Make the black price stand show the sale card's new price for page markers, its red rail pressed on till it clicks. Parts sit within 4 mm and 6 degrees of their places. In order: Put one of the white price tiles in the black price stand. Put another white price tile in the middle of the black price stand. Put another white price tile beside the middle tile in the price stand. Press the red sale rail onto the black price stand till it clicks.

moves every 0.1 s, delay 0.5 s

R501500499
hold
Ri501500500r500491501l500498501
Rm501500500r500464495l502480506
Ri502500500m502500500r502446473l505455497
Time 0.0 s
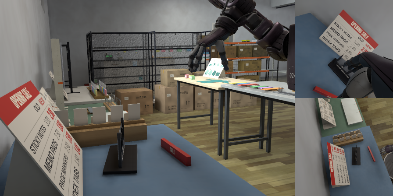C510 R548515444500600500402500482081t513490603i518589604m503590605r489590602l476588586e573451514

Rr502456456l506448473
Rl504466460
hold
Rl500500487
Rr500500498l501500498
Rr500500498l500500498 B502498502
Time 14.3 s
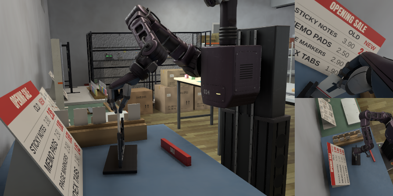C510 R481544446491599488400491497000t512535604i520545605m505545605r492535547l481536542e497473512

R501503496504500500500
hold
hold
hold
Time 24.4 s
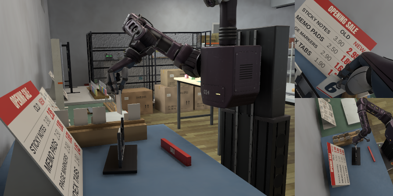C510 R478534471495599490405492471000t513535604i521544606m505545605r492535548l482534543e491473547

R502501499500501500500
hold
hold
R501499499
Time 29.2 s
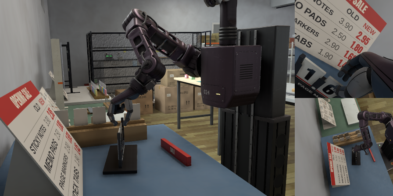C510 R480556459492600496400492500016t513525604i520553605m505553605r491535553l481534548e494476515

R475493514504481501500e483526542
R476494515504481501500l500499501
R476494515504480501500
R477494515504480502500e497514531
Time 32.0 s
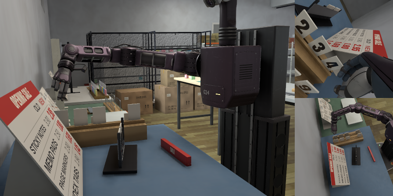C510 R417545514468594490528500404015t513526604i520553605m505553605r491534556l482533550e482507565

R501516500
R501527500e501510503
R502533499e499512502
R502537499e499516501
R502535500e498517500
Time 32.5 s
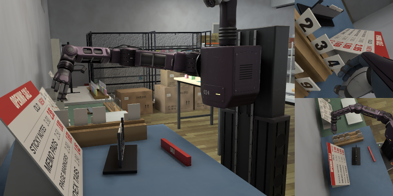C510 R416545514467594490530500404015t513526604i520553605m505553605r491534556l482533550e482508565

R501526500e499513499
R501516500t500505500i500495500m500496500e500508499
R502508499
R502504499i500495500m500496500
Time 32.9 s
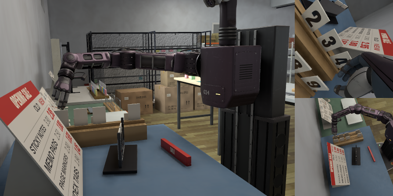C510 R416555514468594490529500404015t513526604i520553605m505553605r491534556l482533550e482512565

Rt500504500i500495500m500496500
Rt500504500i500495500m500496500
Rt499504500i500495500m500496500
Rt499500500i500498500m500495500
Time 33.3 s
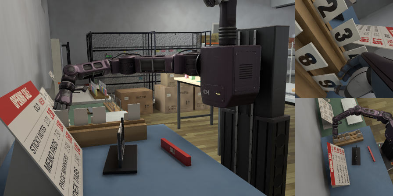C510 R416567514468594490529500404014t513526604i520552605m505553605r491534556l482533550e482517565

Ri500500499m500497500
R501500500t502519492i497490496m499493496r500500499l501500499
R501498500t505536480i495483492m499487491r500500497l501500498
R501487499t508545467i494477487m498481486
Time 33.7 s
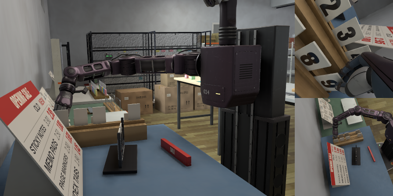C510 R416568514467594490529500404002t513532605i520546606m505547605r491534556l482533550e482518565

R501474499t508543468i493477486l501500498
R502459499r500500498l501500498
R503450499500501500500i493476486m498480486r500500498
R509447495499506500500i493477486r500500498l500500498e506474510
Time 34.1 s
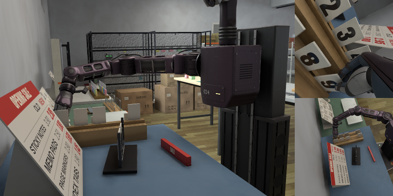C510 R416568514467594490529500404000t513531605i520544605m505544605r491533556l482533550e482518565

R515450490499511501500e510473517
R521460486499516501500t508541469r500500498l500500498
R524470483499518501500
R526478482499520501500
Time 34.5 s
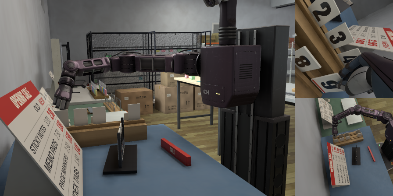C510 R416557514467594490529500404000t513534604i520544605m505544604r492533552l483533547e482512566

R526483482499520501500r500501498l500501499
R525485482498520501500
R525487481498520501500
R525489481499520500500
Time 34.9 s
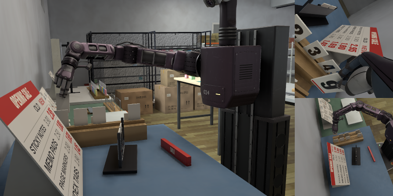C510 R421540511465594494516500401000t513534604i520544605m505544604r492533551l482533545e485504571

R525491481499520500500e503481494
R525492482499521501500
R525493482499520501500
R525494482500520501500
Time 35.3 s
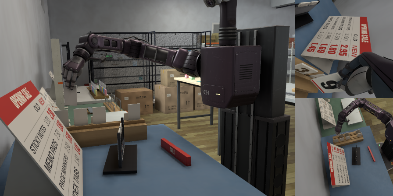C510 R431532505463593503488498401000t513534604i520544605m505544604r492534549l482534544e490498577

R524494482500521501500
R524496482500521501500
R524497482500520502500e499478470
R524498482500520502500e504471465
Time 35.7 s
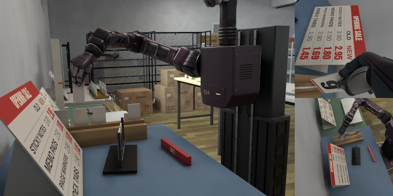C510 R441528498464592512461496408000t513534604i520544605m505544604r492534548l482534544e491491575

R524498482500520501500e510465460
R525499482500520501500e514465456
R525500482501520501500e519465452
R524502482501520501500e522469450
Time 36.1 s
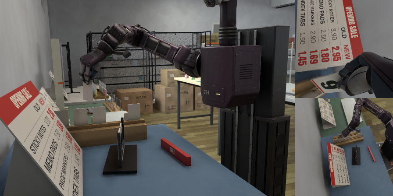C510 R450526491467592522437495422000t513534604i520544605m505544604r492534548l482534544e490483567

R524504482501520501500e525473448
R524506482500520501500e528478448
R523508483500520501500e529484448
R523511483501520501500e525493450
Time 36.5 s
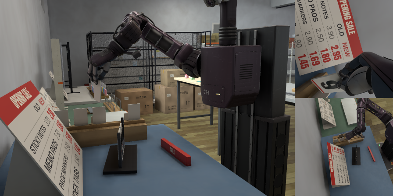C510 R461526484473591531416494446000t513534604i520544605m505544604r492534548l482534544e496467546

R522516484501519501500e518501453
R517520487501514501500
R511521492501508501500
R505514497500504500500
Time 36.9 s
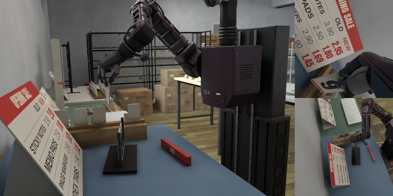C510 R471528477482590539404493471000t513534604i520544605m505544604r492534548l482534544e507458525

R502505499
hold
hold
R501501500499499500500
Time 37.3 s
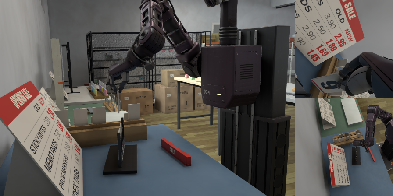C510 R479534472489590543401491493000t513534604i520544605m505544604r492534548l482534544e512458512

R501503501497499500500
R502504501496499500500
R502505501
R501506500
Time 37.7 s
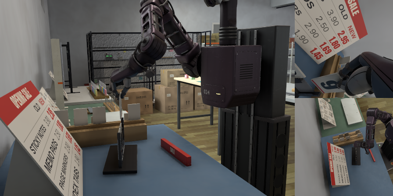C510 R480537471491590543400491497000t513534604i520544605m505544604r492534548l482534544e512460509

R501506500
R501506500
R501505500
R501505500
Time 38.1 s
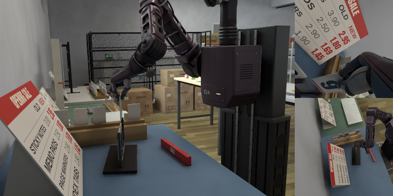C510 R480539471491591540400491496000t513534604i520544605m505544604r492534548l482534544e511460510

R501505501
R501506501
R501505500
R501504499
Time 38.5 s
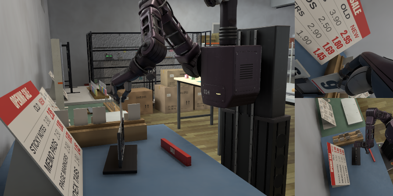C510 R480542472491591540400492496000t513534604i520544605m505544604r492534548l482534544e510461509

R501503499
R501502498
R501502499
R501503500499500500500
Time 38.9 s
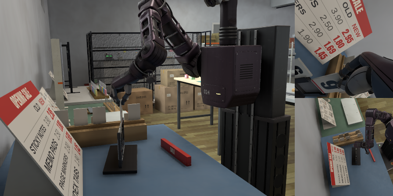C510 R480544472491591540400492496000t513534604i520544605m505544604r492534548l482534544e509462509

R501504502497500500500
R501504504495500500500
R501503504496500500500
hold
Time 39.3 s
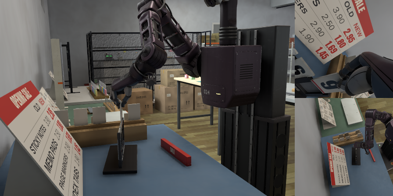C510 R480545471491591540400492496000t513534604i520544605m505544604r492534548l482534544e509463508

hold
R501500499499500500500
R501506501497500500500t507541470r500501499l500501499
R501513503495500500500
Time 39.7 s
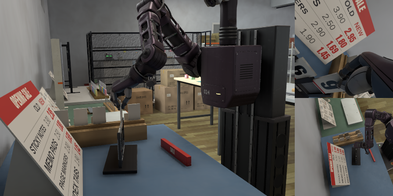C510 R480547472491593536400492496000t513534604i520544605m505544604r492534548l482534544e508463509

R501521503496500500500
R501526501e485518495
R501523500e486519494
R501517499t505533480i495481490m498484490r500501500
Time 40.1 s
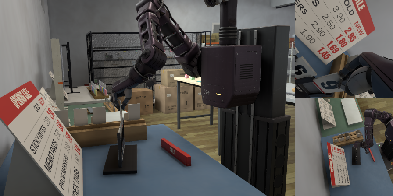C510 R480547473491594534400492496000t513534604i520544605m505544604r492534548l482534544e508463510

R501509500t501512495i498493497m499494497
R501505500t500499500i500501500m500501500r500499500
Rt500497500i500503500m500503500r500499500
Rt500496500i500505500m500505500
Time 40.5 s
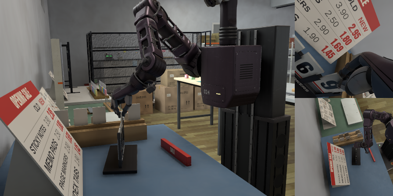C510 R480555474491595530400492497000t513534604i520544605m505544604r492535547l482535543e504467509

Rt500493500i500509499m500509500r500500503l500500502
Ri500507500m500506500r500499503l500499502
Rt500496500i500504500r500499506l501498505
Rt500499500l500499503
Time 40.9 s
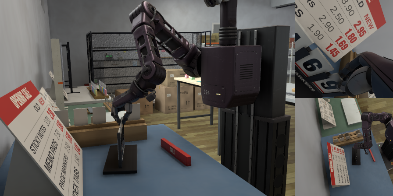C510 R480560474491595530400492497001t513532604i520545606m505546605r492535547l482535543e501471508

R501493499t500493500i500507500m500507500
R502482499r500500502l500500501
R511474498498498500500l501500503
R528474496495494498500r500500502
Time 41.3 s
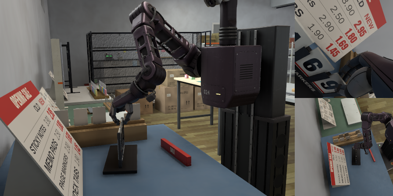C510 R480560474491595530400492497014t512526604i520552605m505553605r492534550l482535544e501471508

R544483493492490497500
R553497492490488496500l500500501e514486501
R556510491490488495500e512494491
R555517490490488495500
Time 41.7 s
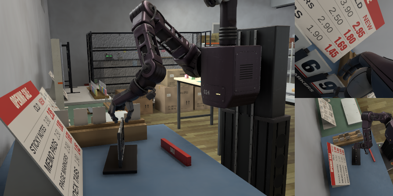C510 R480556473491595529400492496027t512520604i520559605m505559605r492533554l482533547e503467510

R553523490491488494500
R550528492491489494500e491525474
R540528493493491495500e481537475
R527526495495494496500e479539479
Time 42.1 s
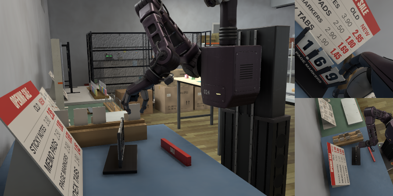C510 R498551471492598517402495483030t512518604i520560605m505560605r492533556l482533550e509461512

R515519497e485529485
R506509499499499499500
R502502500
hold
